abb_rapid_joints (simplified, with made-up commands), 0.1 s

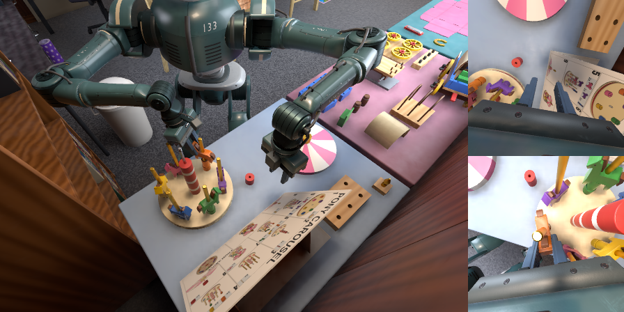R joints 89 23 -89 113 -95 75 16, 382 24 137, 8 28 -96, 96 -28 0, 22. L joints 109 53 -107 97 100 -87 -7, 482 279 180, 1 0 -100, 75 66 1, 35. Torso joints 323. Base. Camera 813 203 750, -55 -7 -83, -8 100 -3
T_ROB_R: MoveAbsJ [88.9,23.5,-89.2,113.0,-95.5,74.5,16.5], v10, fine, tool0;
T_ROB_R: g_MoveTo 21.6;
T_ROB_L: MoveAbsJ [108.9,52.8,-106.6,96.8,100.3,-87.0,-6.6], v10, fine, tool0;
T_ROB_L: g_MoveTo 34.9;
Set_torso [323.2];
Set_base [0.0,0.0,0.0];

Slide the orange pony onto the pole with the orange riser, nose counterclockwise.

T_ROB_R: MoveAbsJ [87.1,23.6,-90.6,113.1,-97.9,73.1,16.6], v150, fine, tool0;
T_ROB_R: g_MoveTo 0.0;
Set_base [-0.2,0.0,0.0];
